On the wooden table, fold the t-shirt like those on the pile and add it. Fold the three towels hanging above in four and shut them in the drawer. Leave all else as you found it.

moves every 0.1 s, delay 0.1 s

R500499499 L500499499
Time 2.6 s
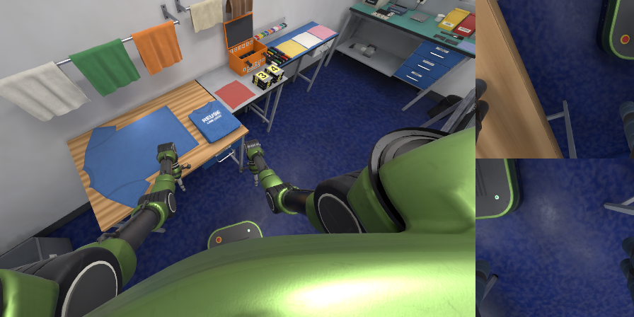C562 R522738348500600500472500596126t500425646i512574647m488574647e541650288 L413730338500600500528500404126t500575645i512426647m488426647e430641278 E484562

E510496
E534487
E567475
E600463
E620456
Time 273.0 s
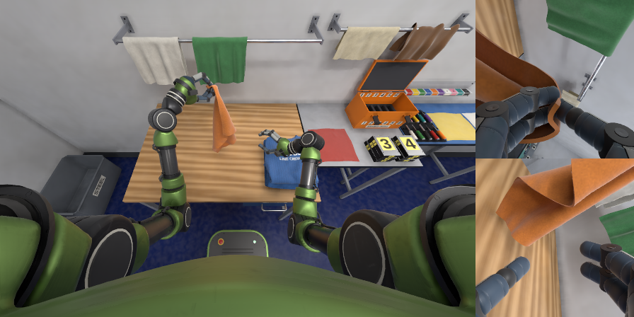C560 R528660370417521552500407537049t500466645i512533646m488533646e558653265 L472597388561535571500410544000t500503641i512496644m488493644e442650275 E500560

hold
hold
L500499499
hold
hold
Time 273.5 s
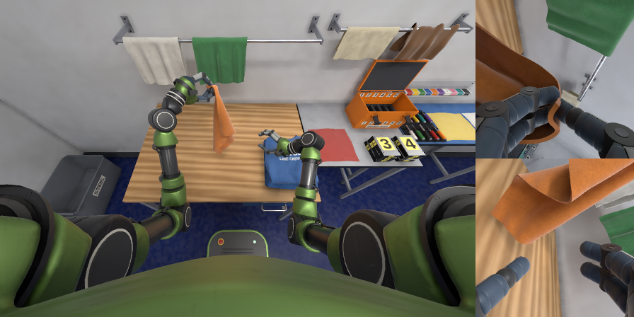C560 R528660370417521552500407537049t500466645i512533646m488533646e558653265 L472597388561535571500410544000t500503641i512496644m488493644e442650275 E500560

hold
hold
hold
hold
hold
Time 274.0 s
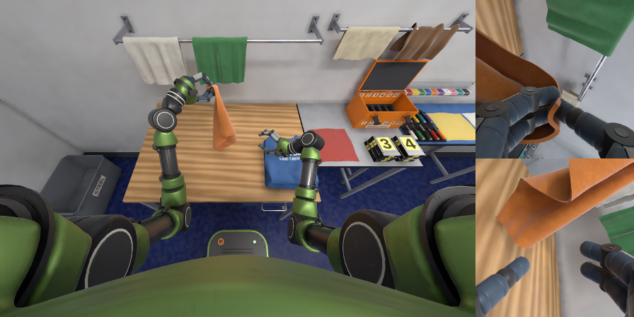C560 R528660370417521552500407537049t500466645i512533646m488533646e558653265 L472597388561535571500410544000t500503641i512496644m488493644e442650275 E500560

hold
hold
hold
hold
hold
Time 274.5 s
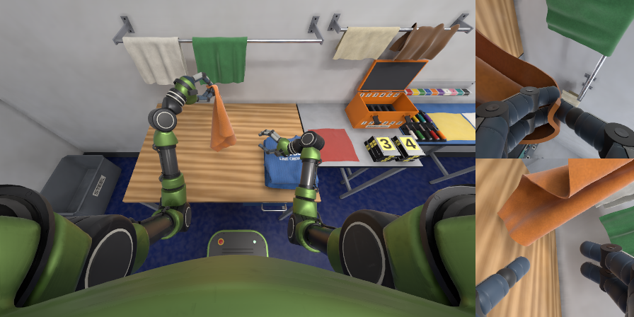C560 R528660370417521552500407537049t500466645i512533646m488533646e558653265 L472597388561535571500410544000t500503641i512496644m488493644e442650275 E500560

hold
hold
hold
hold
hold
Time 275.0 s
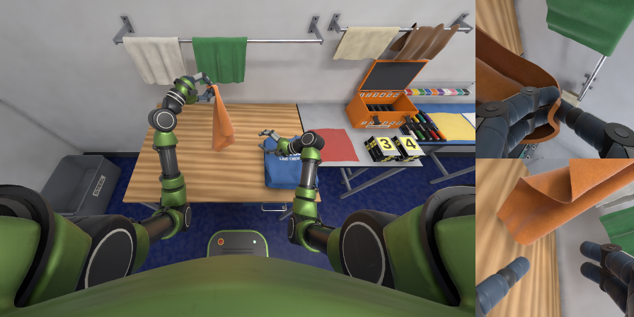C560 R528660370417521552500407537049t500466645i512533646m488533646e558653265 L472597388561535571500410544000t500503641i512496644m488493644e442650275 E500560

hold
hold
hold
hold
hold
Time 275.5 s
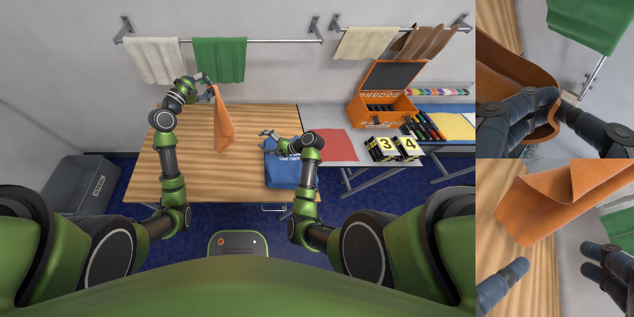C560 R528660370417521552500407537049t500466645i512533646m488533646e558653265 L472597388561535571500410544000t500503641i512496643m488493644e442650275 E500560

hold
Lm500521489
hold
hold
hold
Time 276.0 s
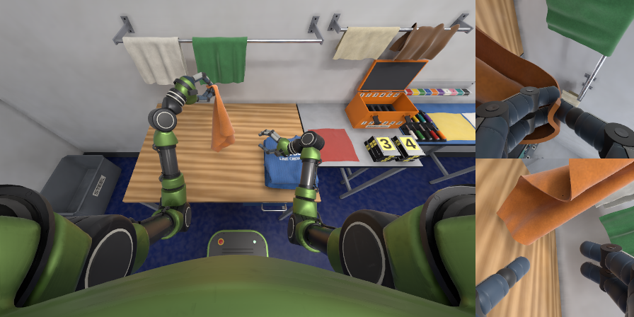C560 R528660370417521552500407537049t500466645i512533646m488533646e558653265 L472597388561535571500410544000t500503641i512496643m488493644e442650275 E500560

hold
hold
hold
hold
hold
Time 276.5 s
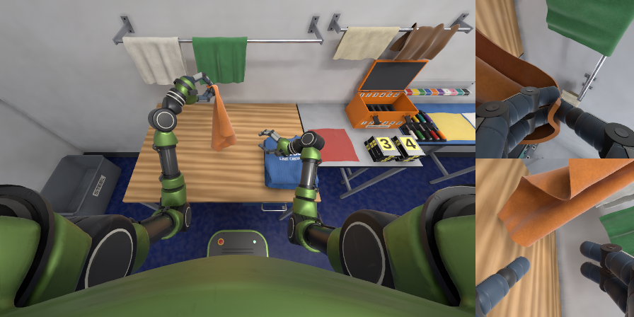C560 R528660370417521552500407537049t500466645i512533646m488533646e558653265 L472597388561535571500410544000t500503641i512496643m488493644e442650275 E500560

hold
hold
hold
hold
hold
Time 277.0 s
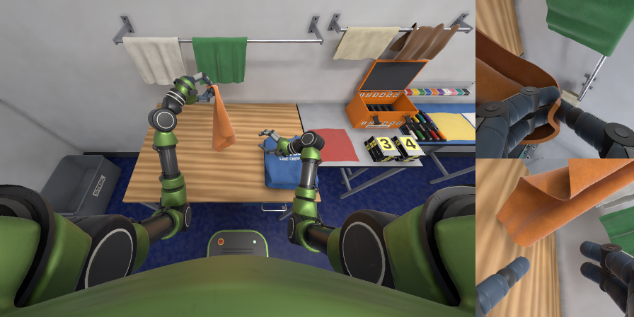C560 R528660370417521552500407537049t500466645i512533646m488533646e558653265 L472597388561535571500410544000t500503641i512496643m488493644e442650275 E500560

hold
hold
hold
hold
hold
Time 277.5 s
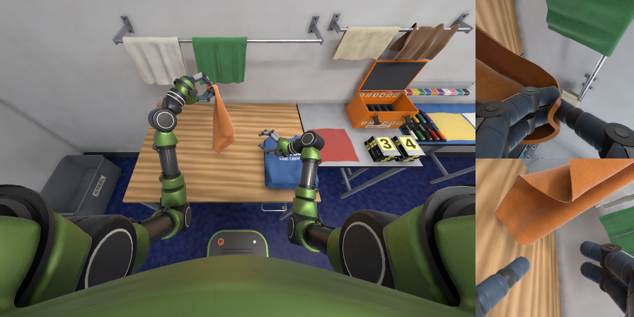C560 R528660370417521552500407537049t500466645i512533646m488533646e558653265 L472597388561535571500410544000t500503641i512496643m488493644e442650275 E500560

hold
hold
hold
hold
hold
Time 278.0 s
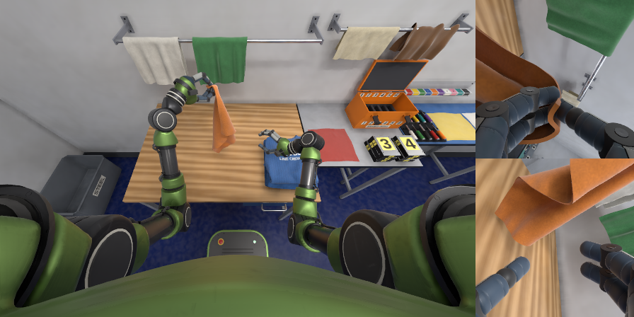C560 R528660370417521552500407537049t500466645i512533646m488533646e558653265 L472597388561535571500410544000t500503641i512496643m488493644e442650275 E500560

hold
hold
hold
hold
hold
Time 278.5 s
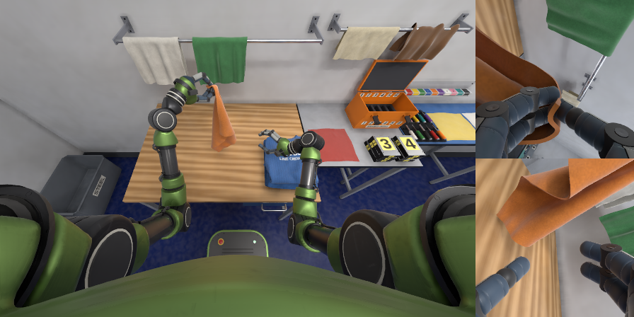C560 R528660370417521552500407537049t500466645i512533646m488533646e558653265 L472597388561535571500410544000t500503641i512496643m488493644e442650275 E500560

hold
hold
hold
hold
hold
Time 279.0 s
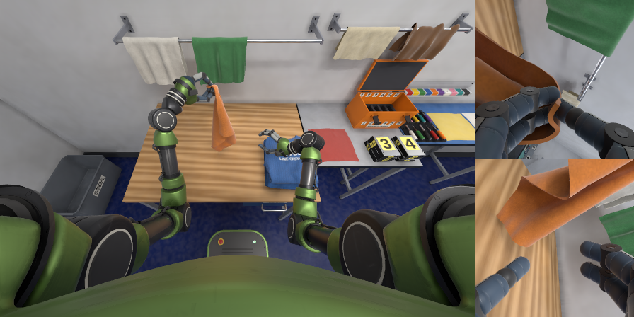C560 R528660370417521552500407537049t500466645i512533646m488533646e558653265 L472597388561535571500410544000t500503641i512496643m488493644e442650275 E500560

hold
hold
hold
hold
hold
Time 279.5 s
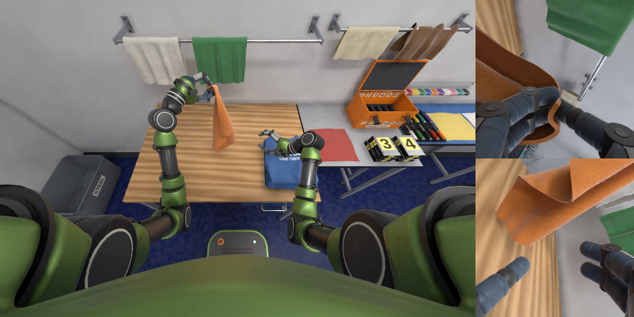C560 R528660370417521552500407537049t500466645i512533646m488533646e558653265 L472597388561535571500410544000t500503641i512496643m488493644e442650275 E500560

hold
hold
hold
hold
hold
hold
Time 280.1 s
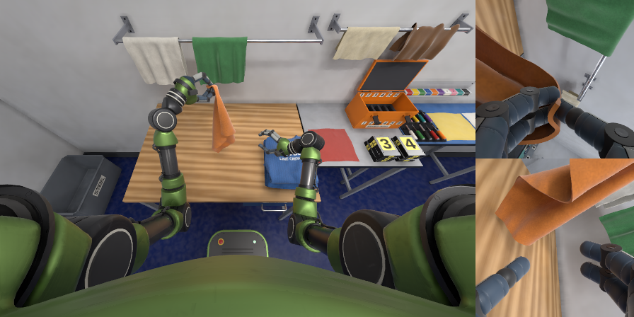C560 R528660370417521552500407537049t500466645i512533646m488533646e558653265 L472597388561535571500410544000t500503641i512496643m488493644e442650275 E500560

hold
hold
hold
hold
hold
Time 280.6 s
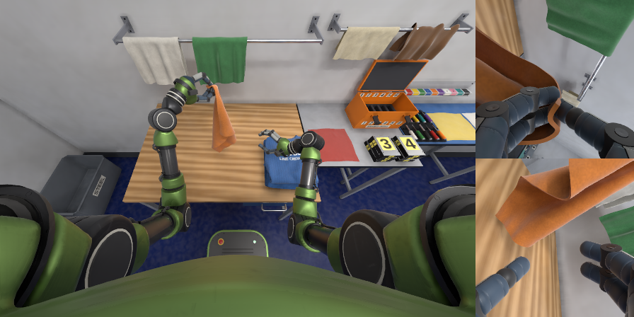C560 R528660370417521552500407537049t500466645i512533646m488533646e558653265 L472597388561535571500410544000t500503641i512496643m488493644e442650275 E500560

hold
hold
hold
hold
hold
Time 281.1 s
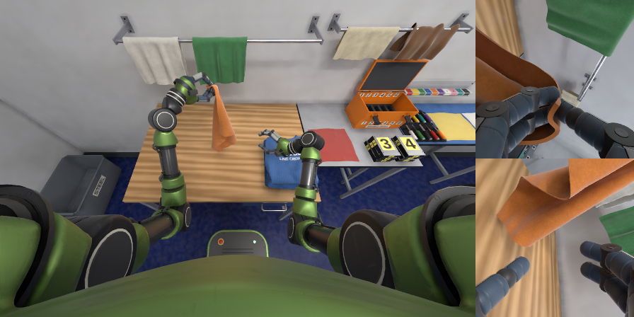C560 R528660370417521552500407537049t500466645i512533646m488533646e558653265 L472597388561535571500410544000t500503641i512496643m488493644e442650275 E500560

hold
hold
hold
hold
hold
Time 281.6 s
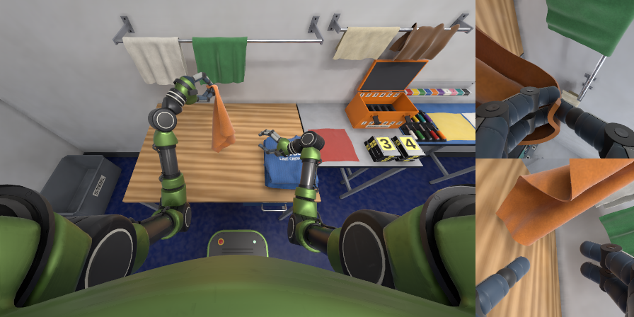C560 R528660370417521552500407537049t500466645i512533646m488533646e558653265 L472597388561535571500410544000t500503641i512496643m488493644e442650275 E500560

hold
hold
hold
hold
hold
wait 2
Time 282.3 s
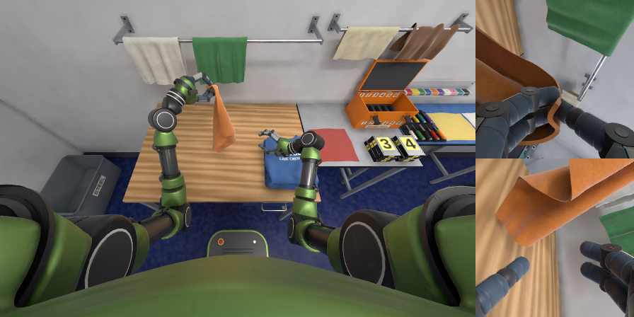C560 R528660370417521552500407537049t500466645i512533646m488533646e558653265 L472597388561535571500410544000t500503641i512496643m488493644e442650275 E500560

hold
hold
hold
hold
hold
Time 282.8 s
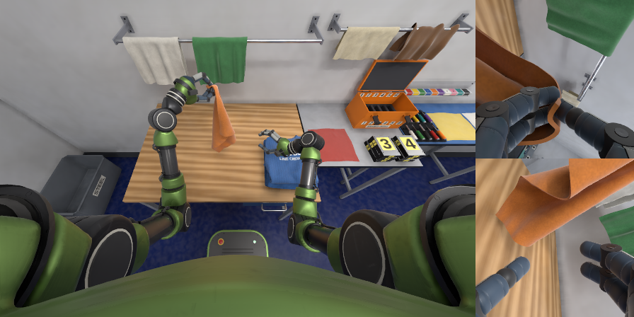C560 R528660370417521552500407537049t500466645i512533646m488533646e558653265 L472597388561535571500410544000t500503641i512496643m488493644e442650275 E500560

hold
hold
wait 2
R496500495501503499500
R491501491502507497500
R483503484504513496500
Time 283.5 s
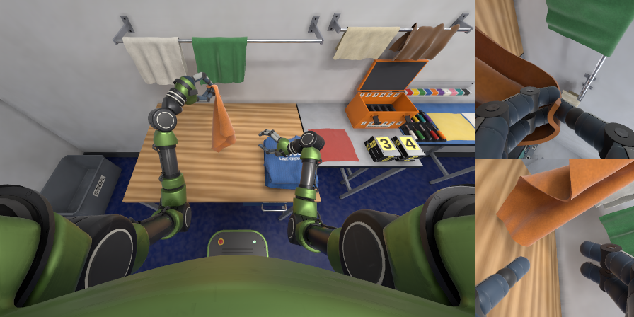C560 R528660370417521552500407537049t500466645i512533646m488533646e558653265 L472597388561535571500410544000t500503641i512496643m488493644e442650275 E500560

R478504479505518495500
R474505475506522494500
R473504475507524493500
R473504476507524493500
R473504478507524493500
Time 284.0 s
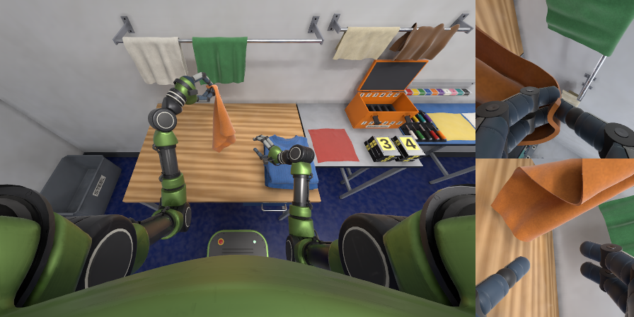C560 R520662363433523571501405532049t500466645i512533646m488533646e554655246 L472597388561535571500410544000t500503641i512496643m488493644e442650275 E500560

R473504480507524493500
R473504481508524493500
R473503483508523494500
R472503485509523495500
R470503488509523496500
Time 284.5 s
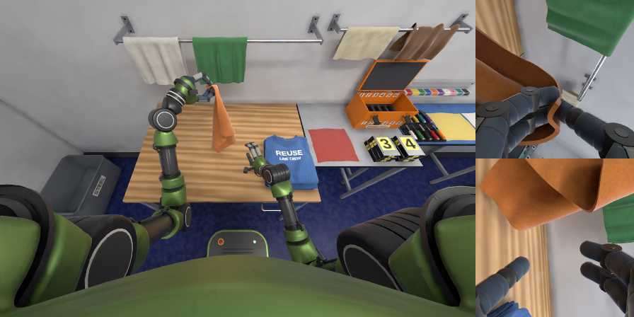C560 R511664357461521590500403523049t500466645i512533646m488533646e559653231 L472597388561535571500410544000t500503641i512496643m488493644e442650276 E500560

R468504489510523497500
R467504490511523499500
R466505491512524499500
R466504492512524500500
R466504493512524500500
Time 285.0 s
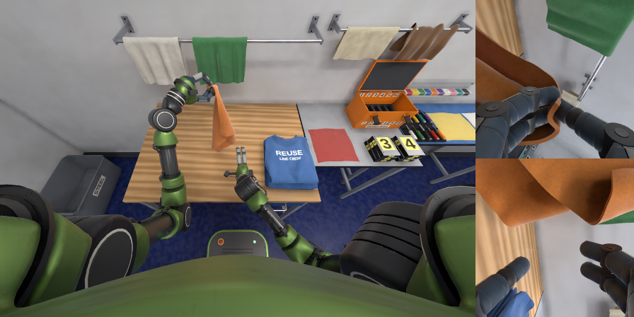C560 R499666353491510599501401510049t500466645i512533646m488533646e563654237 L472597388561535571500410544000t500503641i512496643m488493644e442650276 E500560

R467503493512523500500
R468502495512523500500
R470501496514521500500
R471501499516519501500
R471501502518516502500
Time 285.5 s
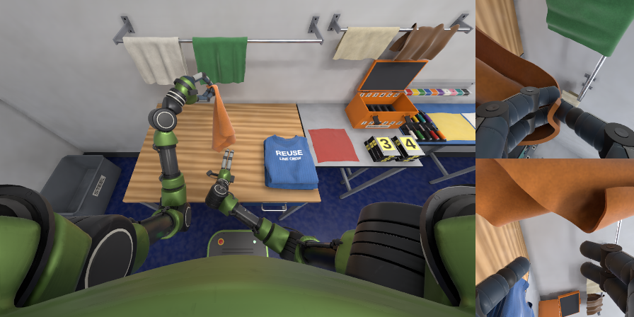C560 R487667351522494597501400493049t500466645i512533646m488533646e549654250 L472597388561535571500410544000t500503641i512496643m488493644e442650276 E500560

R471500506521513503500
R473499510522511503500
R475499513522510503500
R480498514520508503500
R486498512516506503500
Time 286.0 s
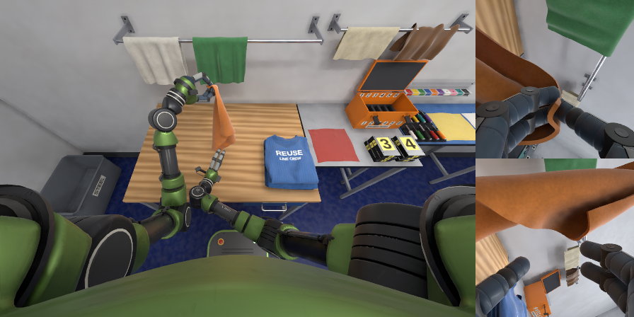C560 R477667354540470586500406467049t500466645i512533646m488533646e529650260 L472597388561535571500410544000t500503641i512496643m488493644e442650276 E500560

R492498508510504502500
hold
hold
hold
hold
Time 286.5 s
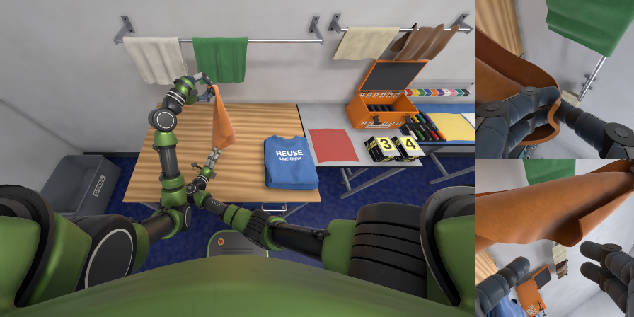C560 R473666357546459579500411454049t500466645i512533646m488533646e520646266 L472597388561535571500410544000t500503641i512496643m488493644e442650275 E500560

hold
hold
hold
R502499499
hold
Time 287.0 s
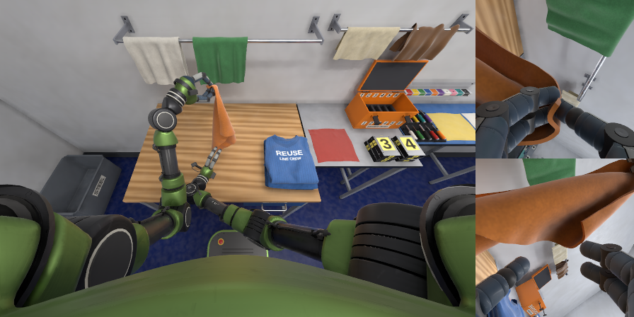C560 R473666357546459579500411454049t500466645i512533646m488533646e519646266 L472597388561535571500410544000t500503641i512496643m488493644e442650275 E500560

hold
hold
hold
R503496499
R505493500501500500500t500499500
R508488501502500500500
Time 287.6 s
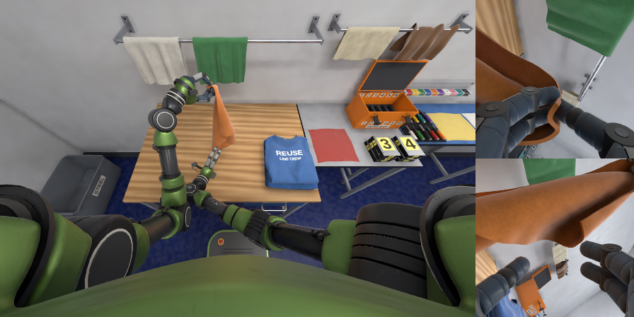C560 R474666357546459579500411454049t500466645i512533646m488533646e520646266 L472597388561535571500410544000t500503641i512496643m488493644e442650275 E500560

R510484501
R512481502502500500500
R513480502502500500500t500499500i500501500m500501500
R512479503503500500500
R512479503503500500500
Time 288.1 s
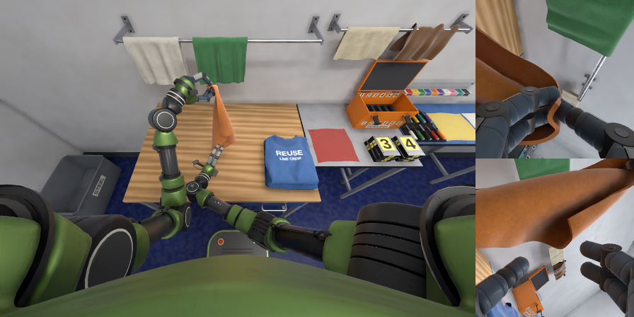C560 R477660358546458578500412452050t500466645i512533646m488533646e524648264 L472597388561535571500410544000t500503641i512496643m488493644e442650275 E500560

R512479503503500500500i500501500m500501500
R511479504503500500500t500499500i500501500m500501500
R511480505504500500500
R509480507505500500500t500500501
R507482511506500500500
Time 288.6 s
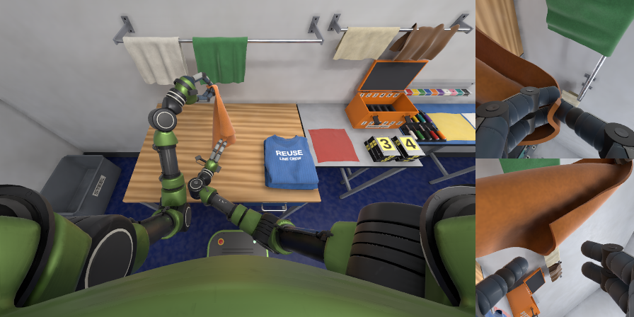C560 R481653360546455576501414449052t500465645i512534646m488534646e528649263 L472597388561535571500410544000t500503641i512496643m488493644e442650275 E500560

R504484515506500500500t500501500
R502487518507500500500t500506499i500495500m500495500
R501488518508500500500t500503499i500497500m500497500
R501485513t500508498i500494499m500494499
R501482507504500500500t500501500i500498500m500498500
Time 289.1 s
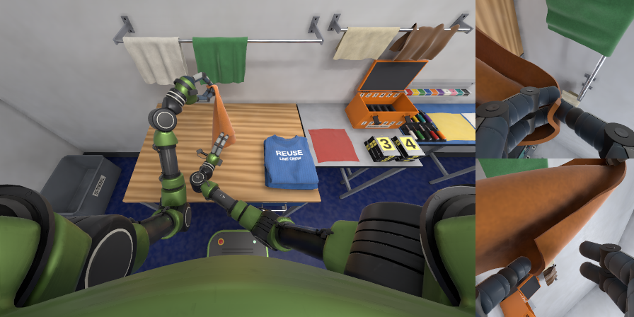C560 R482647365546449572500419442046t500468645i512532647m488532646e527648266 L472597388561535571500410544000t500503641i512496643m488493644e442650275 E500560

R501478500t500505500i500496500m500496500
R501478495t500498501i500501501m500501501
R501482492t500499501i500500501m500500501
R501487491
R501493492
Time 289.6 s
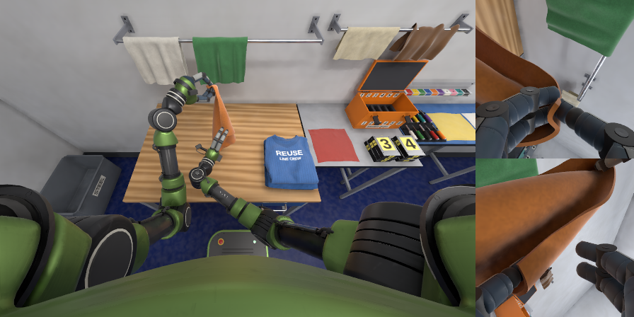C560 R482640366546446570500421439041t500471645i512529647m488529647e527648266 L472597388561535571500410544000t500503641i512496643m488493644e442650275 E500560

hold
hold
hold
R501499499
hold
hold
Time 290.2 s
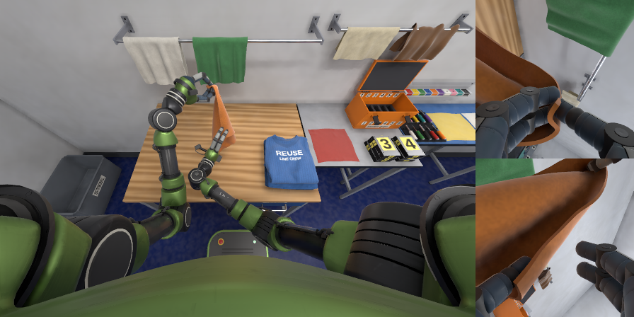C560 R482638365546446570500421439042t500470646i512529647m488529647e527649265 L472597388561535571500410544000t500503641i512496643m488493644e442650275 E500560

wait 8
Rt500501500i500498500m500498500
R501500499t500504499i500496499m500497499
R501501500t500510497i500491498m500492498
R501502500t500503499i500497499m500497499
R501502500t500511497i500490498m500490498
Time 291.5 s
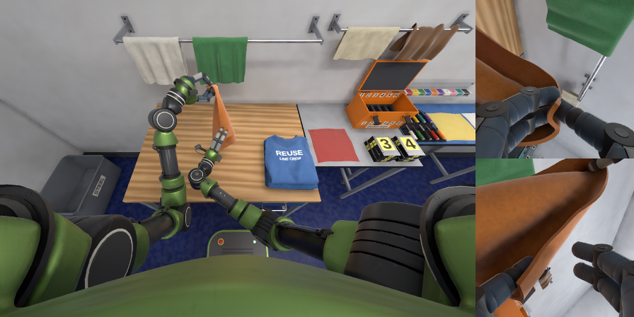C560 R482638365546446570500421439031t500476644i512524646m488524646e527649265 L472597388561535571500410544000t500503641i512496643m488493644e442650275 E500560

R501502500t500500502i500499501m500499501
R501502500t500504500i500496500m500496500
R501502501t500514496i500488497m500489497
R501502501t500501500i500499500m500499500
R501502501t500506499i500495499m500495499
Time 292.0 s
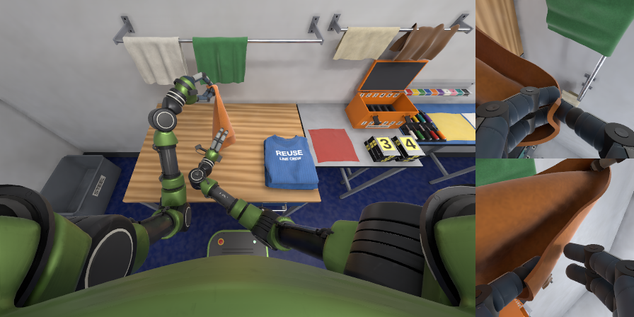C560 R482639366546446570500421439011t500487642i512514645m488515644e527648266 L472597388561535571500410544000t500503641i512496643m488493644e442650275 E500560

R501502501t500496503i500501502m500502502
R501502501t500504499i500496499m500497499
R501502501t500517492i500486495m500486495
R501502501t500529483i500476489m500476489
R501502501i500479490
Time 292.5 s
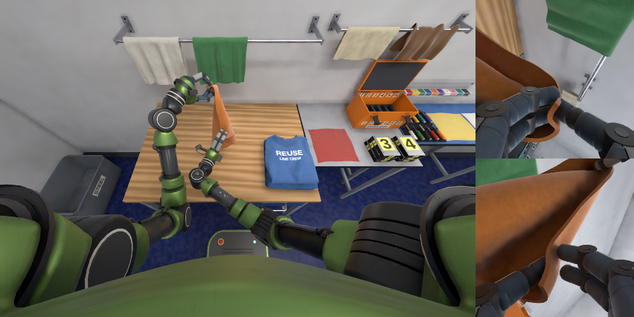C560 R482640366546446570500421439000t500493641i512509644m488509643e527648266 L472597388561535571500410544000t500503641i512496643m488493644e442650275 E500560

R501502502t500522487m500482492
R501502502i500481491
hold
Ri500480490m500482491
Rt500522486
